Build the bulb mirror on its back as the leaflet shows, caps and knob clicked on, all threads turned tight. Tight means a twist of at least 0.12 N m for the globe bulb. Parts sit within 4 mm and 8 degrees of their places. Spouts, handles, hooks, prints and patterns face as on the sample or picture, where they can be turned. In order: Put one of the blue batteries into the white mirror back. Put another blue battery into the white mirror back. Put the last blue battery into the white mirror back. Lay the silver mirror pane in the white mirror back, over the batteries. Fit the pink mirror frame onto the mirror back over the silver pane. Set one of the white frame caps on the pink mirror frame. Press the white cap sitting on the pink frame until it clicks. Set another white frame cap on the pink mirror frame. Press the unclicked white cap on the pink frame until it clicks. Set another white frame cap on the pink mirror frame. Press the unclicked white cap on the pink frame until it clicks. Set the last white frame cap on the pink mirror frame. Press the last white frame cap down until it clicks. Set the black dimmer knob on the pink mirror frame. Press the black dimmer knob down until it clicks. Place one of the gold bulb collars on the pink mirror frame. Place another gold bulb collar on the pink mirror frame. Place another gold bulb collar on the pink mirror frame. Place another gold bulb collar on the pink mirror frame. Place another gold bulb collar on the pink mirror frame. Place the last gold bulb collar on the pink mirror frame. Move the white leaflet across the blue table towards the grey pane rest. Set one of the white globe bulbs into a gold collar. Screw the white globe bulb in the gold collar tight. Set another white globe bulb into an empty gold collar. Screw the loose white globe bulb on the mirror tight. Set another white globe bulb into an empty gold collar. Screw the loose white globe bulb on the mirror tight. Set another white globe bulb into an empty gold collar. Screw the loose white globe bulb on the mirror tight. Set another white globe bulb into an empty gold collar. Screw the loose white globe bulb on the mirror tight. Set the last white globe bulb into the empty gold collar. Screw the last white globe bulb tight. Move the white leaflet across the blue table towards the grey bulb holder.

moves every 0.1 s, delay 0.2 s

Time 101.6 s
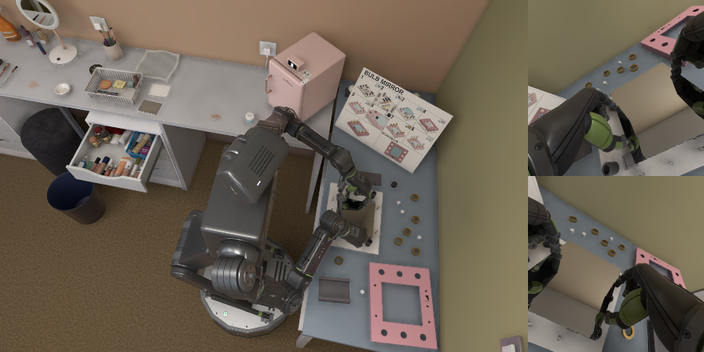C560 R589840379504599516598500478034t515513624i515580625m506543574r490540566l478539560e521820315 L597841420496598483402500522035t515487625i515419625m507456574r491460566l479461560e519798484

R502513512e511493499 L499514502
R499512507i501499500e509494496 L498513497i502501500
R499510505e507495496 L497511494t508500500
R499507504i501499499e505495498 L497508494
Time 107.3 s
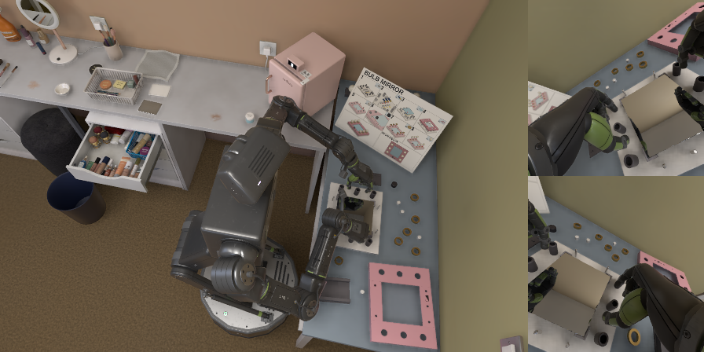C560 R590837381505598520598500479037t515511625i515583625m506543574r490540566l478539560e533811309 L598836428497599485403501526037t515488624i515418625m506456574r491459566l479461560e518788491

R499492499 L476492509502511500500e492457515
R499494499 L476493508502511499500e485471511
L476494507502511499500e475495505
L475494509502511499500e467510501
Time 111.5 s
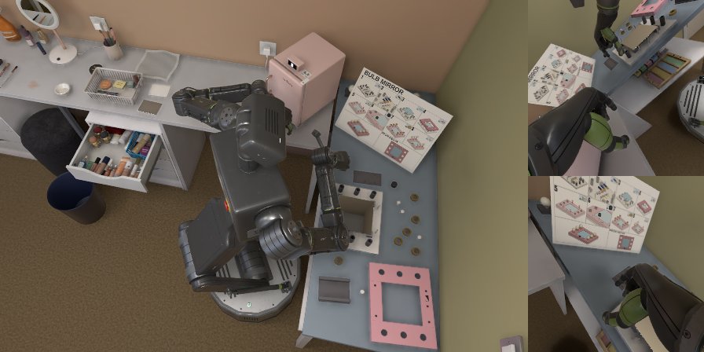C560 R574830456494598520595499533037t515511625i515583625m506543574r490540566l478539560e564809366 L518825493500600500406500533037t515488624i515418625m506456574r491459566l479461560e422783492

B507512554
B506509540
B504506525
hold
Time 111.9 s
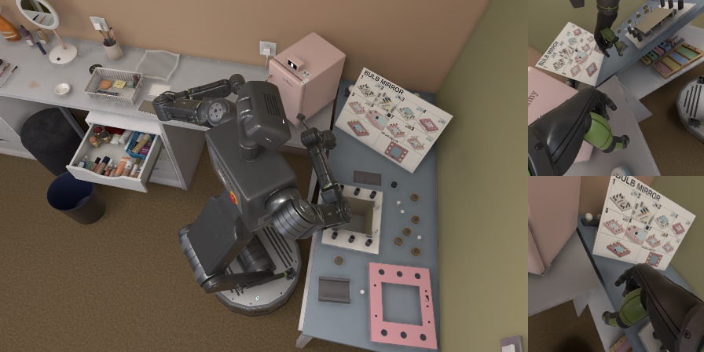C560 R561830478490598518587499550037t515511625i515583625m506543574r490540566l478539560e568809388 L499826505500600500401500515037t515488624i515418625m506456574r491459566l479461560e405783485

hold
hold
hold
hold
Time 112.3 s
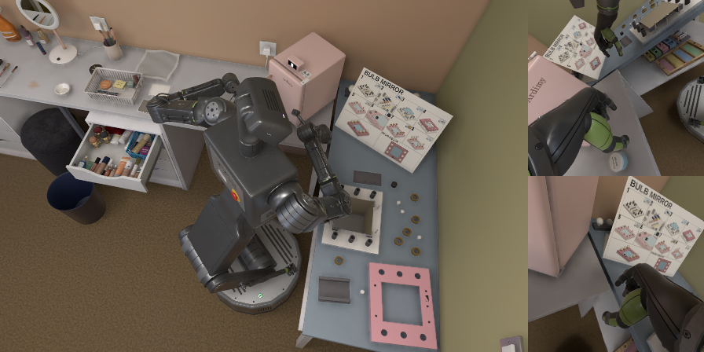C560 R558830483490598517584499554037t515511625i515583625m506543574r490540566l478539560e569809393 L494826507500600500401500510037t515488624i515418625m506456574r491459566l479461560e402783483

hold
hold
hold
hold
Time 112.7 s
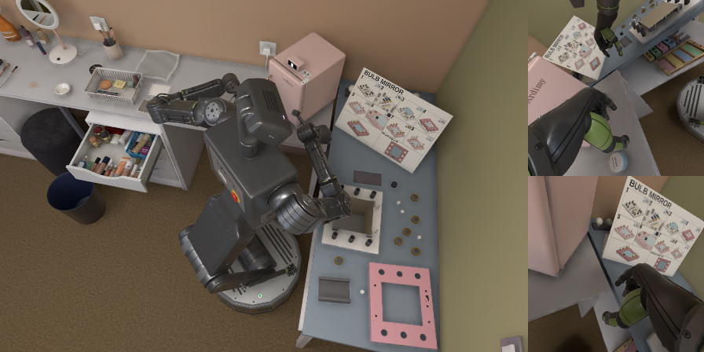C560 R558830483490598518585499553037t515511625i515583625m506543574r490540566l478539560e569809393 L494825507500600500401500510037t515488624i515418625m506456574r491459566l479461560e402783483

Rt500499500i500502500m500500501
Rt500493500i502508501m499502515
Rt500485500i505515500m498515536
Rt500480499i506516500m499547546
Rt500484498i506514498m501558533
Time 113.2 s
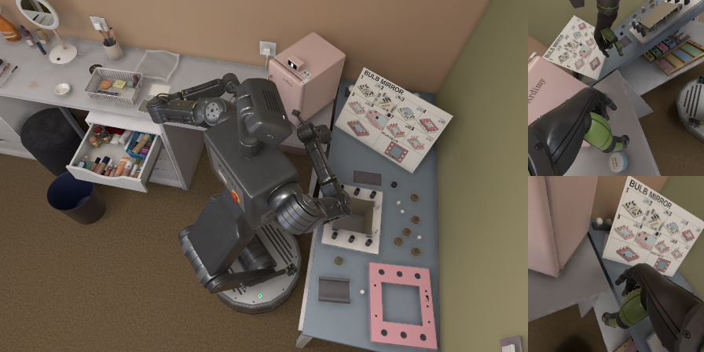C560 R558830483490598518585499553044t515507625i516588626m506543584r490540566l478539560e569809393 L494825507500600500401500510037t515488624i515418625m506456574r491459566l479461560e402783483

Ri504508498m502541514
Rm502522501
hold
Rm500505499
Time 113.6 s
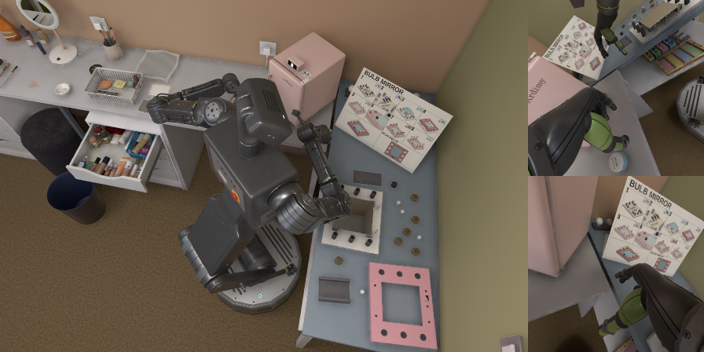C560 R558830483490598518585499553096t515489623i523602625m506600626r490540566l478539560e569809393 L494825507500600500401500510037t515488624i515418625m506456574r491459566l479461560e402783483

hold
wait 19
Re491506500
Re480513500
Re472517500
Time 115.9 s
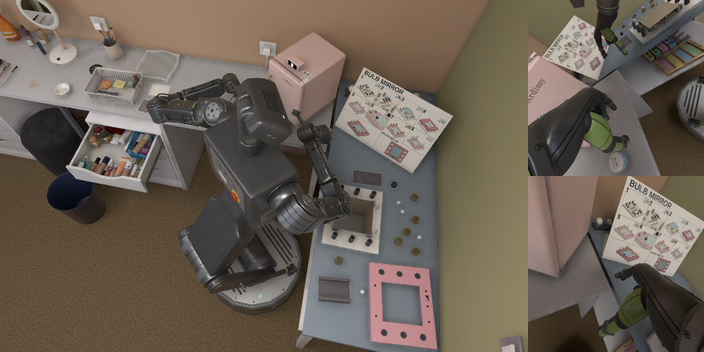C560 R558830483490598518585499553096t515488623i523602626m506606625r490540566l478539560e569809393 L494825507500600500401500510037t515488624i515418625m506456574r491459566l479461560e402783483

R500499499e470516501
Re470514502
hold
hold
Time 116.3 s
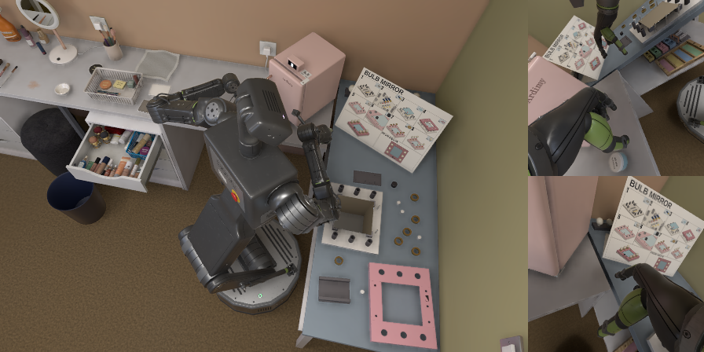C560 R558830483489598517584500554096t515488623i523602625m506606625r490540566l478539560e558815393 L494825507500600500401500510037t515488624i515418625m506456574r491459566l479461560e402783483

hold
hold
R503500493500501500500t500510502i501496500m500494500e505500495
R506500484500502500500t500517501i500490500m500488500e513499488
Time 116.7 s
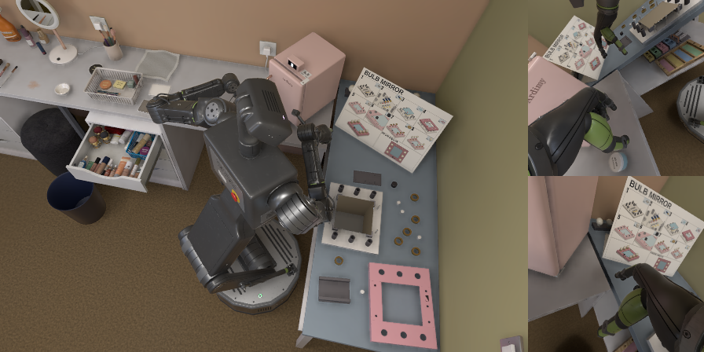C560 R558830483490598517585499553096t515488623i523602625m506606625r490540566l478539560e554817393 L494825507500600500401500510037t515488624i515418625m506456574r491459566l479461560e402783483

R510501473500503499500t500515501m500488500e514502479
R514502464499504498500t500510500i500495498m500488500
R517503456499505499500i500494499m500495500
R519503452499506499500i500496500m500495500
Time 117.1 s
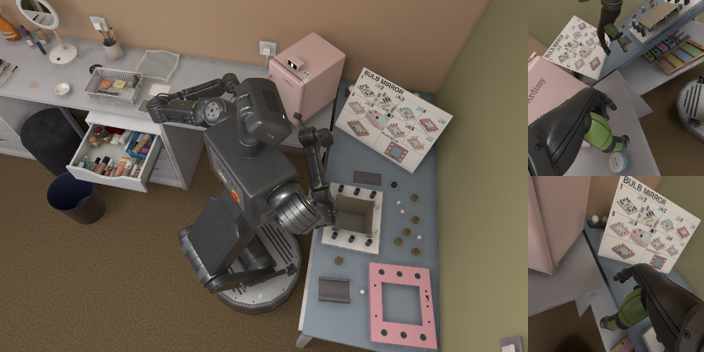C560 R561831477491598518586499551076t515503625i523592626m506596625r490540566l478539560e558817387 L494825507500600500401500511037t515488624i515418625m506456574r491459566l479461560e402783483

R520503450499506498500t500502500i501500500m500499500
R520502450498506498500t500502500i500502500r500500499l501500499
R520503451498506498500t500501500i500498500m500497500r499500500l501500500
R520503451498506498500i500499500m500499500r500500499l500500499
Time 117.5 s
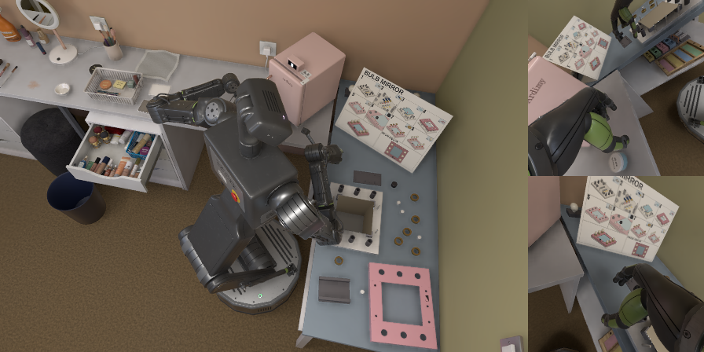C560 R569832457495598517590497544066t515507625i523588626m506589625r490540566l478539560e561821370 L494825507500600500401500510037t515488624i515418625m506456574r491459566l479461560e402783483

R520503450499506499500i500499500m500499500l500500499
R519503450499506499500t500501500m500499500l500499500
R518503449498506498500l501500500
R517503449498506498500
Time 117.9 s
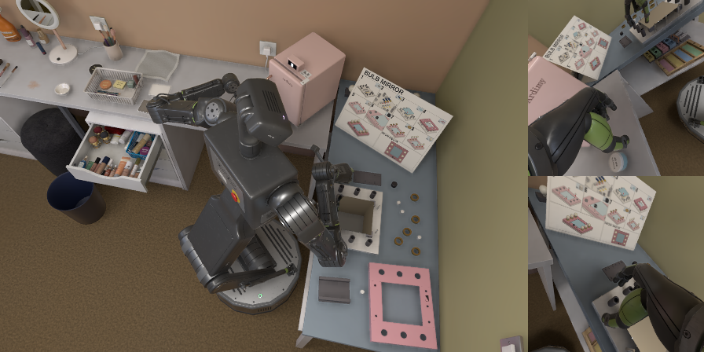C560 R578833436499599516593496536065t515508625i524588625m506587625r490540565l479539559e563820350 L494825507500600500401500510037t515488624i515418625m506456574r491459566l479461560e402783483

R517504450498506499500t500499500i500498500r500500501e499478448
R516504449498507499500l500500501e499472447
R515503448498507498500
R514503448498506498500
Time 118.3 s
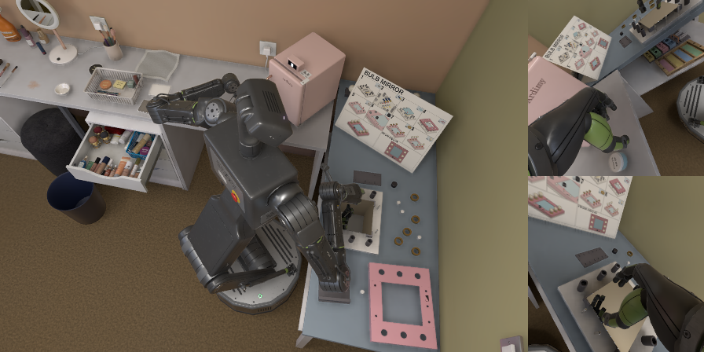C560 R586835414503599513596494527063t515509625i524587625m506587625r490540565l479539559e562813327 L494825507500600500401500510037t515488624i515418625m506456574r491459566l479461560e402783483

R513504448498506499500
R512503448498506499500e501441455
R511503449498506498500e511427462
R510503450498507498500e521417475
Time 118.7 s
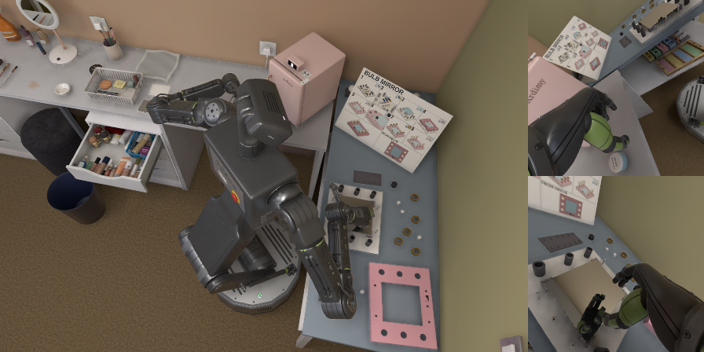C560 R593836391506599510598492518063t515508625i524586625m506587625r490540566l479539560e561796304 L494825506500600500401500510037t515488624i515418625m506456574r491459566l479461560e402783483

R509502456498506499500
R506502466499504499500
R505502471499503499500e539432525
R506501466498504500500e527444526
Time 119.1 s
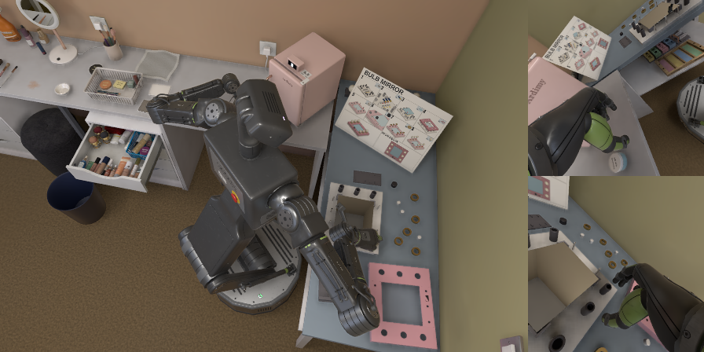C560 R597838370509599508599490510063t515508625i524586625m506587625r490540566l479539560e569761294 L494825506500600500401500510037t515488624i515418625m506456574r491459566l479461560e402783483

R508501455498506499500e516452522
R508502448498507499500e508461517
R508502447498507499500e502472511
R508502448498506499500
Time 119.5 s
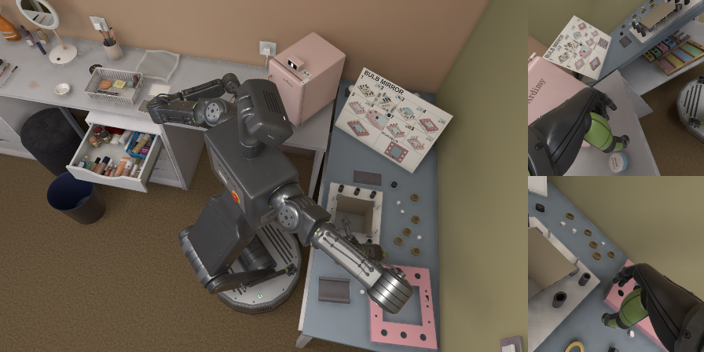C560 R600839355511599505599489504063t515508625i524586625m506587625r490540566l479539560e582735305 L494825506500600500401500510037t515488624i515418625m506456574r491459566l479461560e402783483

R508503449498506499500e491487496
R507506453498506499500e486497488
R505509461498505499500e489505488
R504512473498504499500e496508492
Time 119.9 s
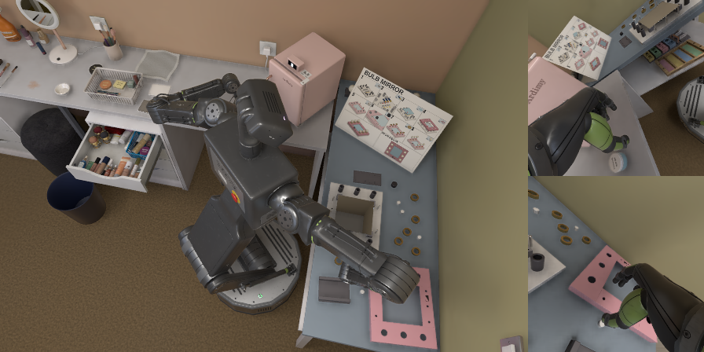C560 R604840331512599502599488495063t515508625i524586625m506587625r490540566l479539560e581726307 L494825506500600500401500510037t515488624i515418625m506456574r491459566l479461560e402783483

R503512488
R501510497499501500500
R500505500499501500500
hold
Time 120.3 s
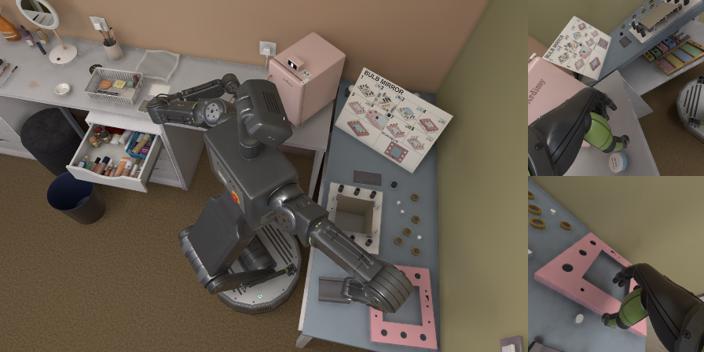C560 R606845319514599500599486490063t515508625i524586625m506587625r490540566l479539560e578729303 L494825506500600500401500510037t515488624i515418625m506456574r491459566l479461560e402783483

hold
hold
hold
hold
hold
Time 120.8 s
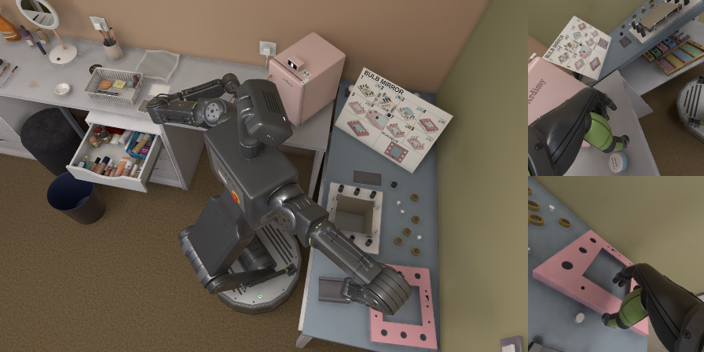C560 R606846319514599499598486489063t515508625i524586625m506587625r490540566l479539560e578731302 L494825506500600500401500510037t515488624i515418625m506456574r491459566l479461560e402783483

R501500502
hold
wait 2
R501504504
R501509507
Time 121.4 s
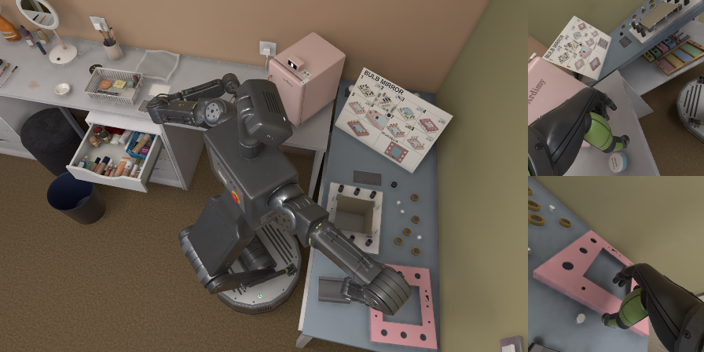C560 R606847319514599499598486489063t515508625i524586625m506587625r490540566l479539560e578731302 L494825506500600500401500510037t515488624i515418625m506456574r491459566l479461560e402783483

R501513505500499500500
R500515502
R500514501
R500511501
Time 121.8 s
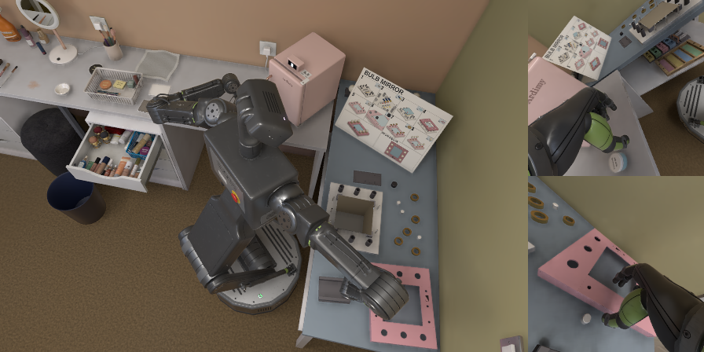C560 R607851321514599499599486490063t515508625i524586625m506587625r490540566l479539560e577735300 L494825506500600500401500510037t515488624i515418625m506456574r491459566l479461560e402783483

R500506501
hold
hold
Rt500504500i500495500m500495500
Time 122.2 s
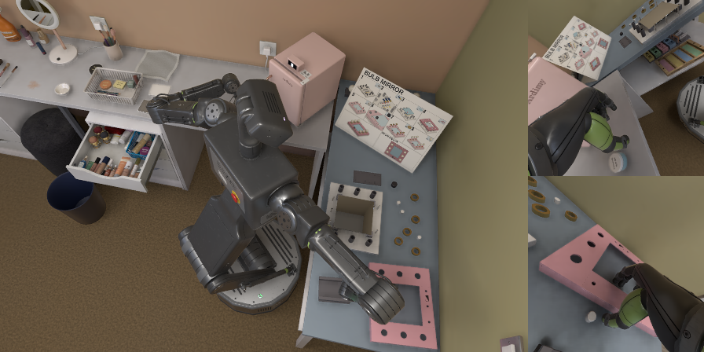C560 R607855321514599499599486490063t515508625i524586625m506587625r490540566l479539560e576741298 L494825506500600500401500510037t515488624i515418625m506456574r491459566l479461560e402783483

hold
Rt500504500i500495500m500495500
Rt500504500i500495500m500495500
Rt500504500i500495500m500495500
Rt500504500i500495500m500495500
